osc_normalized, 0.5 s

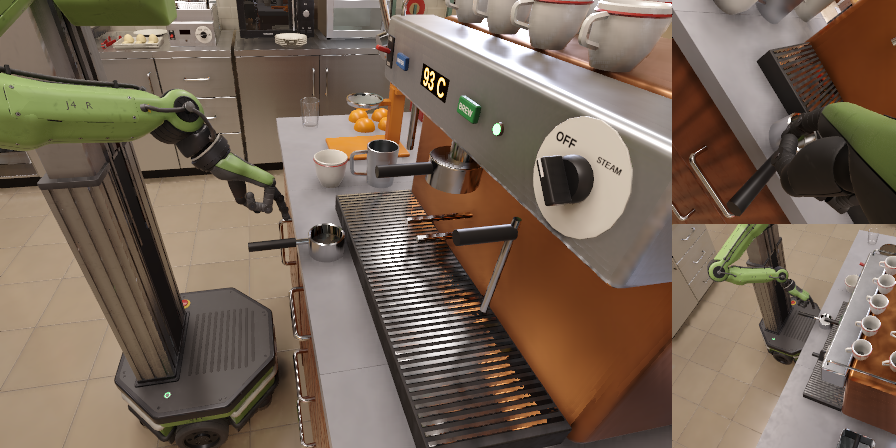R 253 -311 84, 2 -29 -96, 96 28 -7, 0, tips 33 78 94, 29 110 122, 6 40 64, -10 37 58. Camera 284 -879 488, 16 79 -59, 98 -19 2

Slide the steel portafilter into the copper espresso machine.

[-0.031, -0.065, -0.290, 0.138, -0.046, -0.151, 1.00, 0.000, 0.000, 0.000, 0.000, 0.000, 0.000, 0.000, 0.000, 0.000, 0.000, 0.000, 0.000]
